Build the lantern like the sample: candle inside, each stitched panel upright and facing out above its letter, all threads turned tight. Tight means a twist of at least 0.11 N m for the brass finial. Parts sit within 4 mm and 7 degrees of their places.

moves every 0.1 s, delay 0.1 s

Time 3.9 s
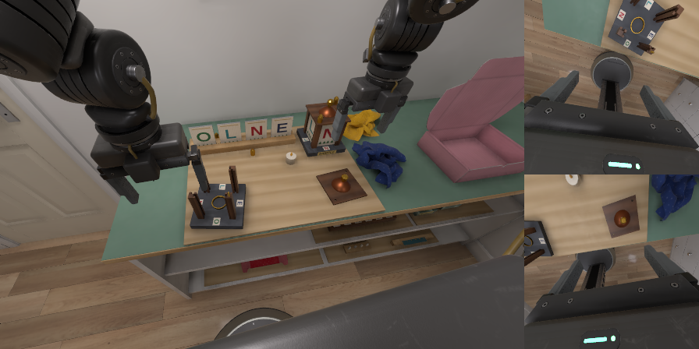C551 R558581349500600500597500523110e605491311 L459579306500600500597500523110e402490285 E487550

hold
R500497500 L500497500
R500491500e500491500 L500491500e500491500
R500482500e500482500 L500482500e500482500
R500475500e500476500 L500475499e500476499
R500473499e500476498 L500474499e500476498
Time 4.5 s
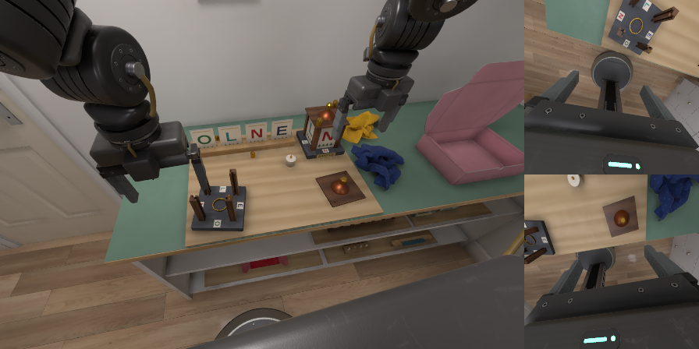C551 R558580349500600500597500523110e605492311 L459579306500600500597500523110e402491285 E487550

R500475499e500477498 L500475500e500477498
R500478500e500478500 L500478500e500479500
R500479500e500478501 L499479500e500479500
R499480500e500479501 L499481500e500479501
R500485500e500482503 L500485500e500482503
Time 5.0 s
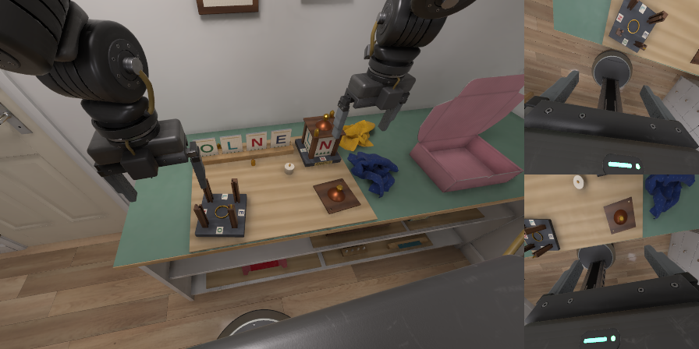C551 R558579349500600500597500523110e605491310 L459578306500600500597500523110e402490284 E487550

hold
R500499500
hold
hold
hold
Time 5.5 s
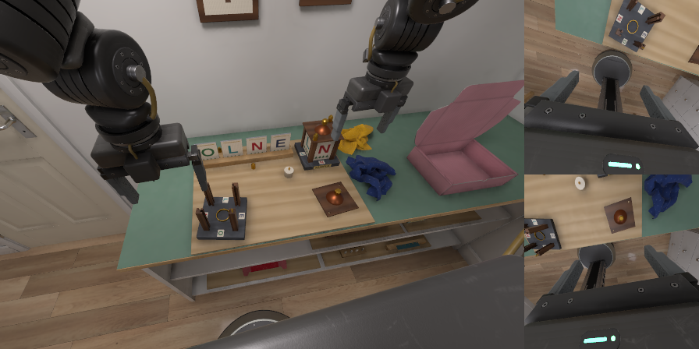C551 R558581349500600500597500523110e605491311 L459579306500600500597500523110e402490285 E487550

hold
B502500505
B506500519
B511500537
R497501502 L497501502 B515501554
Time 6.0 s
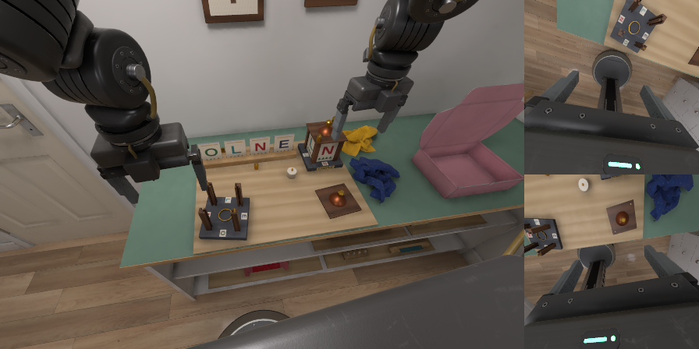C550 R558581349500600500597500523110e604491312 L459579306500600500597500523110e401490286 E487550

R495500503 L495501502 B519501564
B520501567
B519501563
L501499498 B516501556
B512501541
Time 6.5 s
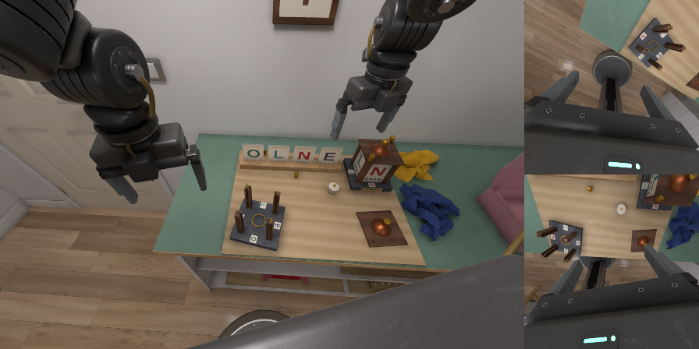C551 R558581349500600500597500523110e607491308 L459579306500600500597500523110e404490286 E487550

B507500523
R503500498 L503499498
R503500498 L503499499
hold
hold
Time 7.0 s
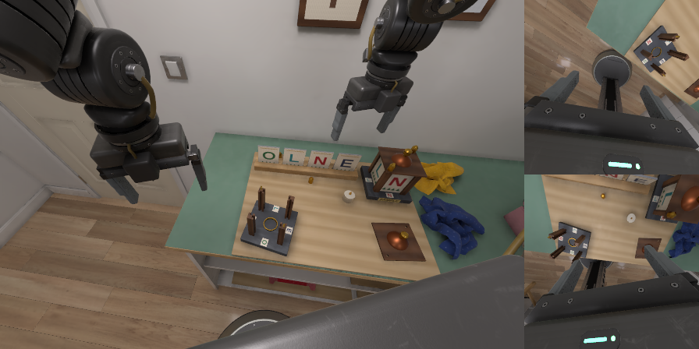C551 R558581349500600500597500523110e604491311 L459579306500600500597500523110e402490285 E487550

hold
hold
E492501
E469504
E440508
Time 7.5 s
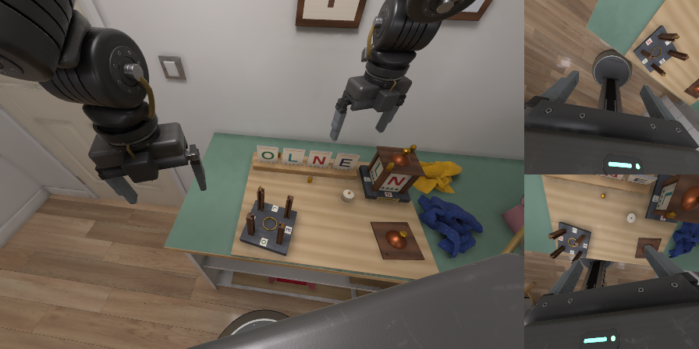C551 R556581350500600500597500524110e604491313 L458579305500600500597500525110e402490284 E486550

E418512
E418512
E440509
hold
hold
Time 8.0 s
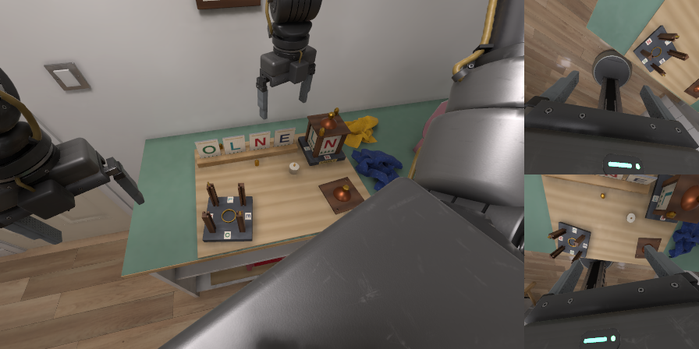C554 R510580363500600500582500557110e568490345 L435578286500600500582500558110e390489245 E465553

hold
hold
hold
hold
L491500493500493500500
L481500486500486500500
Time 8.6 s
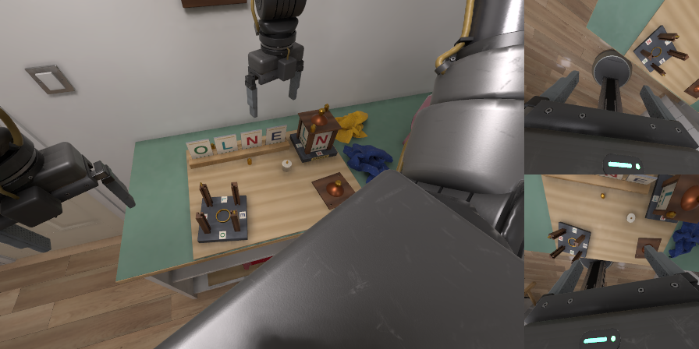C554 R508580363500600500581500559110e566490346 L434578285500600500580500559110e390489244 E464553

L468500477500477500500
L461500471500472500500
L464500473500473500500
L474500480500480500500e484503472
L487500490499489500500
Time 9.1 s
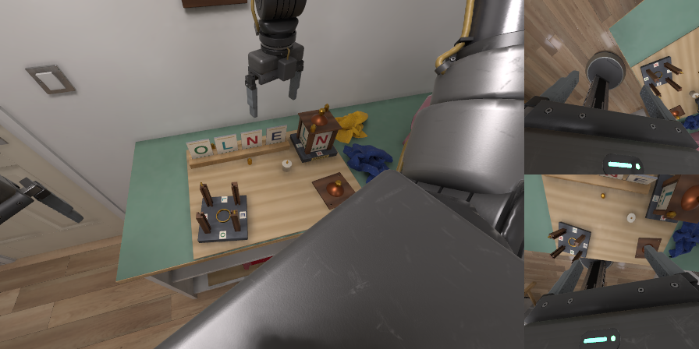C554 R508580363500600500581500559110e567490346 L418578273500600500550499587110e378492230 E464553

hold
hold
hold
hold
hold
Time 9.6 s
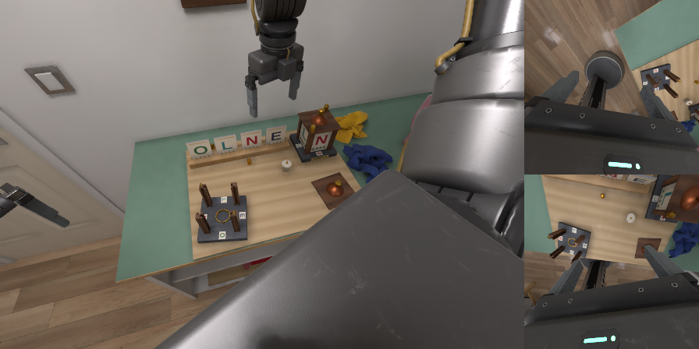C554 R508580363500600500581500559110e566490346 L416578271500600499545500590110e376492225 E464553

hold
L500499499
hold
hold
hold
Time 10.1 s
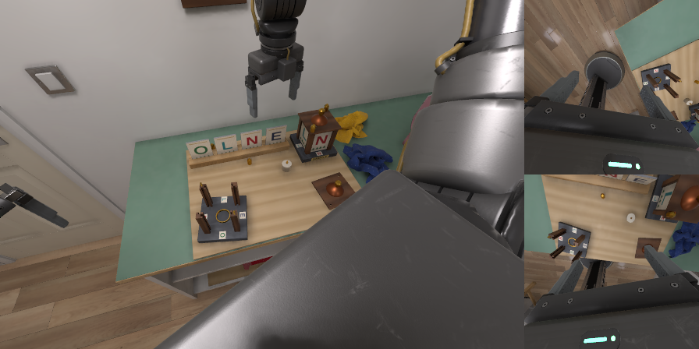C554 R508580363500600500581500559110e566490346 L416578271500600499545500589110e376492225 E464553

hold
R501500500
R504499502501501500500
R508497505501502500500
R511496507501504501500
R515495509502505501500e514497493
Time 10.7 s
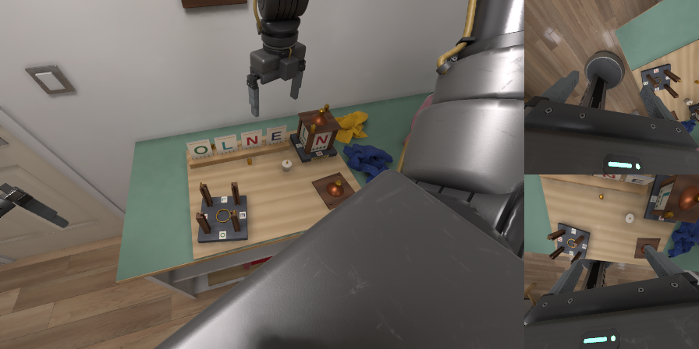C554 R510579364500600501582499558110e568490346 L416578271500600500545500589110e376492225 E464553

R520494511503506501500e516495490
R524493513503507501500e519495489
R527492513503508501500e523497489
R531493514504509501500e526499488
R535494514504510502500e530500486
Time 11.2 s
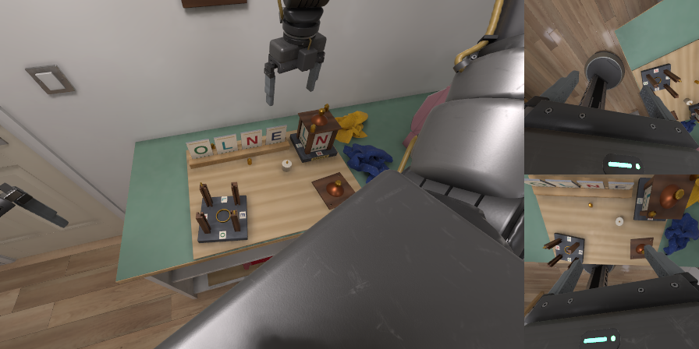C554 R520576369498600505588499548110e577488341 L416578271500600500545500589110e376492225 E464553

R538495513503511503500e533502485
R540496511502512503500e534504484
R542498509502513503500e535507483
R544501507502513504500e537510482
R543505504501512504500e538514482
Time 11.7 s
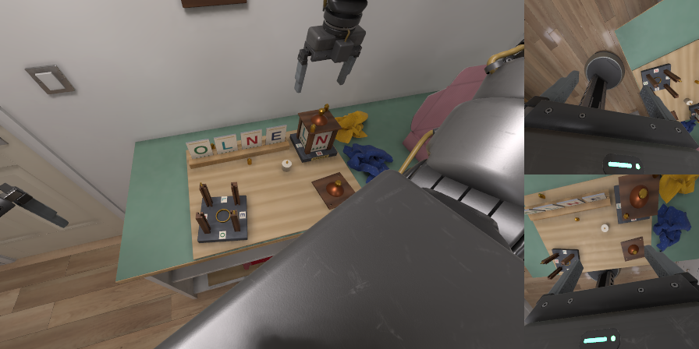C554 R540574376495599511595502530110e594490333 L416578271500600500545500589110e376492225 E464553

R542510502500512505500e538518483
R540515500499512506500e537522483
R536519497498511506500e536525485
R531524494497510506500e534530487
R526528492497509507500e531533489
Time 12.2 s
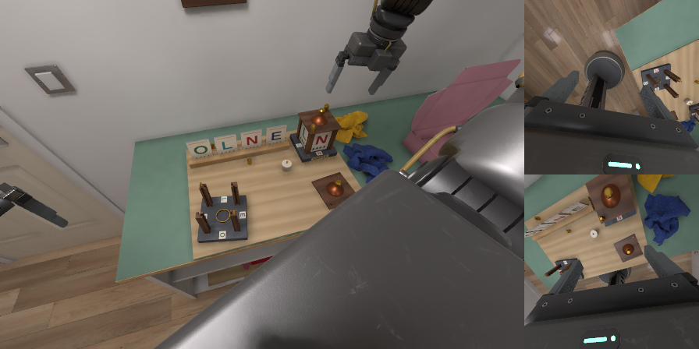C554 R560580376487598512599512509110e613500325 L416578271500600500545500589110e376492225 E464553

R519532490496508507500e528536491
R512534489495506507500e525539495
R505537488494505508500e520542499
R497538488494503508500e516543502
R490538487494501507500e510542506
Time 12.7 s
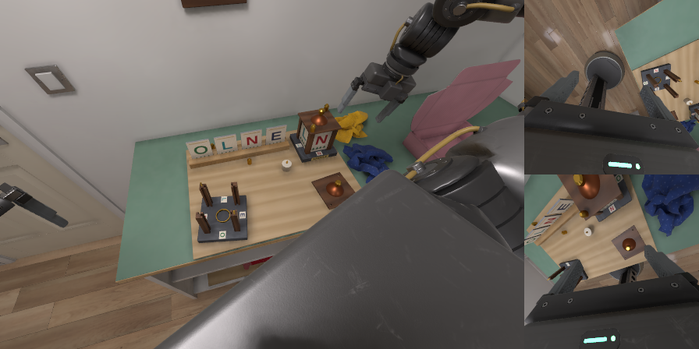C554 R569596371475597507597526495110e627520321 L416578271500600500545500589110e376492225 E464553

R483536487494498506500e505542511
R478535486494496505500e501540514
R473532487494495505500e497539517
R470529487495494504500e490535520
R468525488496492503500e487530523
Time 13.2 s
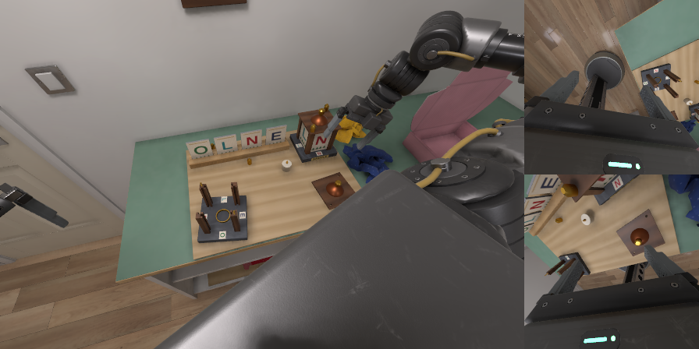C554 R560615365464593495593536495110e630541326 L416578271500600500545500589110e376492225 E464553

R468522489497491501500e484523524
R469518490498490501500
R471515491499490499500
R473511492500489498500e477509525 Le500500500
R476508494501489497500e477502524
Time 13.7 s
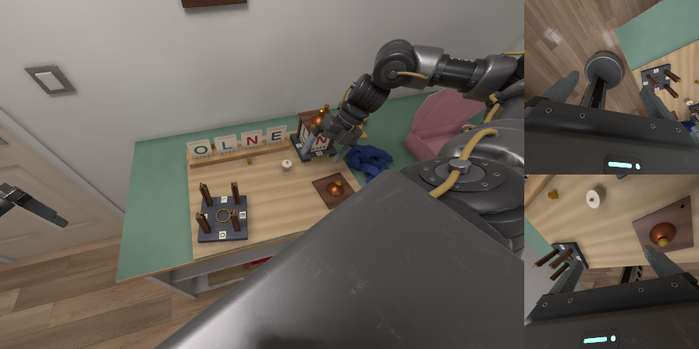C554 R543626359464592484592537510110e619554340 L416578271500600500545500589110e376492225 E464553

R477506496502488496500e474495525
R481504498503489495500e475493525
R486502501504490495500e478489519
R491500502504491494500e478487517
R494498504505491494500e480485515
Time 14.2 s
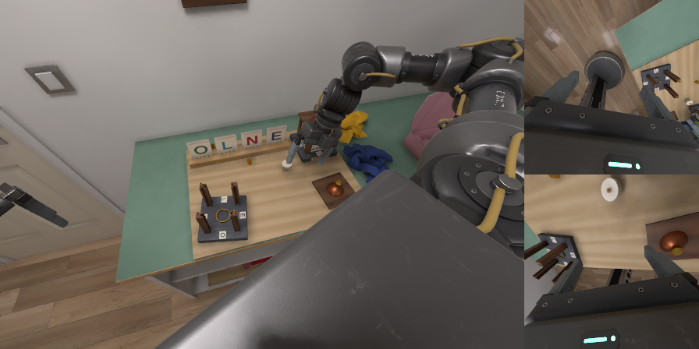C554 R534628358473595482591531526110e609551350 L416578271500600500545500589110e376492225 E464553

R497498505505492493500e481484514
R499496507506493493500e482482511
R501495508506494493500e484481509
R503494509506495494500e486482506
R505493509505496494500e487483505
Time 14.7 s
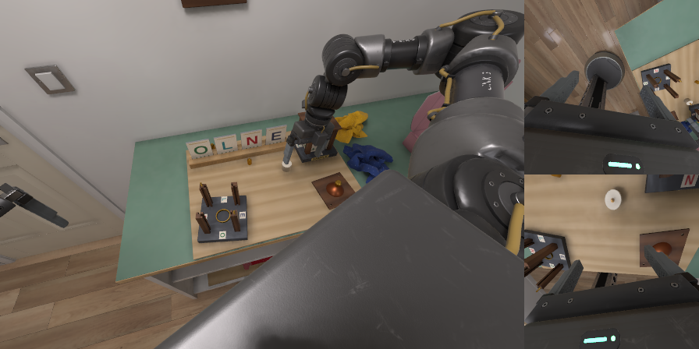C554 R533627361487598489590517541110e599543356 L416578271500600499545500589110e376492225 E464553

R505493509505497495500e489482503
R505494508504497495500e489484503
R505494508504497495500e492486502
R505494507504498496500e493488501
R504495505503499497500e496490500
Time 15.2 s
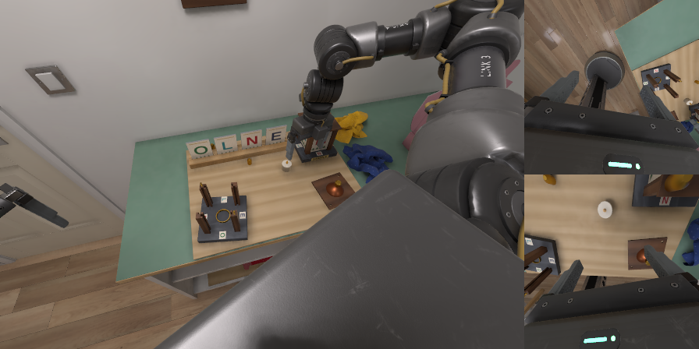C554 R535624366496600496588505548110e594534358 L416578271500600500545500589110e376492225 E464553

R504496503502499498500e496493500
R503498503e496496500
hold
hold
hold
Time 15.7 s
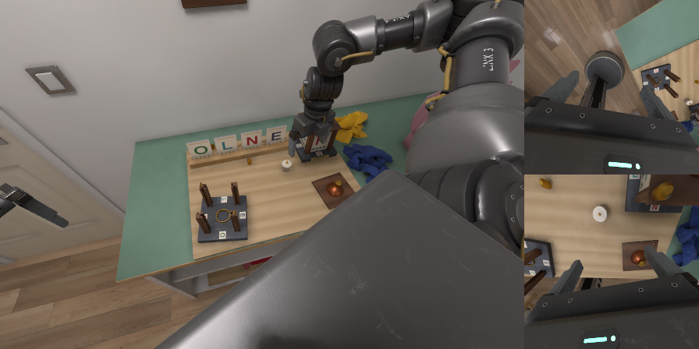C554 R537622367500600500587501549110e592531358 L416578271500600500545500589110e376492225 E464553

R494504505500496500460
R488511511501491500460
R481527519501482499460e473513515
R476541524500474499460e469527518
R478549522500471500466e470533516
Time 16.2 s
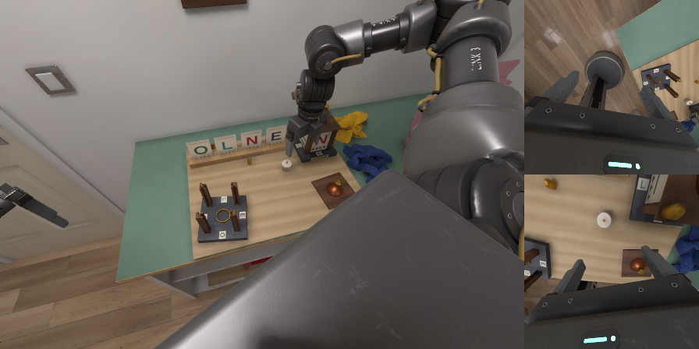C554 R532627372500600500580500560094e586533361 L416578271500600500545500589110e376492226 E464553

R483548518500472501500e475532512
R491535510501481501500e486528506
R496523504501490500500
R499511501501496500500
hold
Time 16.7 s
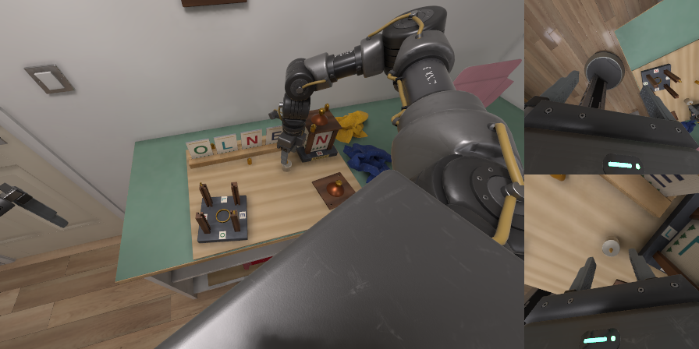C554 R525647379501600500552500585060e576546366 L416577271500600499545500589110e376492225 E464553

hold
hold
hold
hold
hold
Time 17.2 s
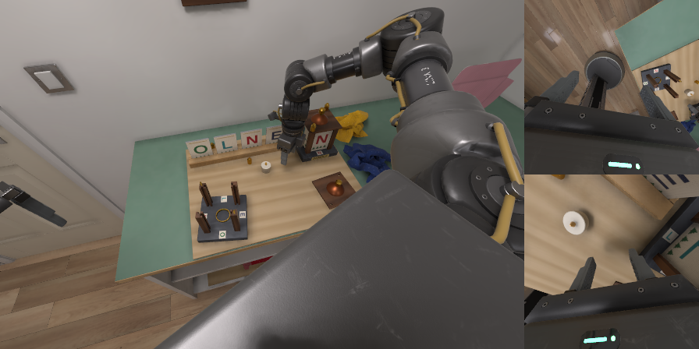C554 R525647379501600500551499586060e576547366 L416577271500600500545500589110e376491225 E464553

R493494498
R484490497
R470492496
R462498495
R469505496
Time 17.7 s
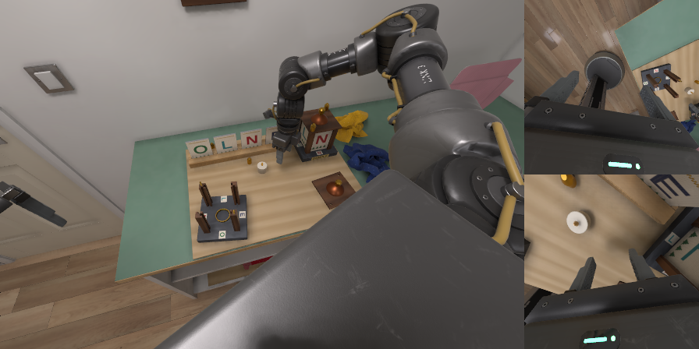C554 R519645379500600500551499586060e570546368 L416577271500600500545500589110e376491225 E464553

R483509498499501501500
R495508499
R500503500500500501500
hold
hold
